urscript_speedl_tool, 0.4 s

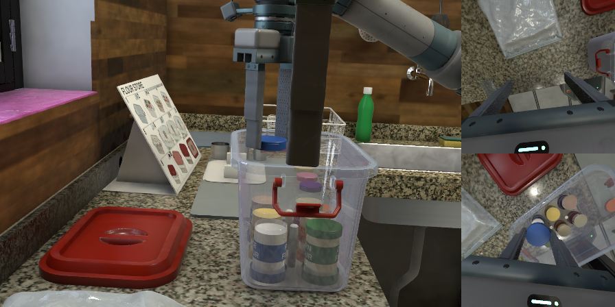R 66 154 777, 0 100 -1, 71 1 71, 58. L 69 82 443, 0 100 0, 14 0 99, 128. Base. Camera 392, 1 23 97, 100 -4 0

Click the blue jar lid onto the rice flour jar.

speedl(in_tool([-0.027, 0.008, 0.159, 0.22, -0.21, 0.01]), a=5) # right
rq_move(159) # right
speedl(in_tool([0.000, 0.000, 0.000, 0.00, 0.00, 0.00]), a=5) # left
rq_move(0) # left
set_base([0.000, 0.000, 0.000])
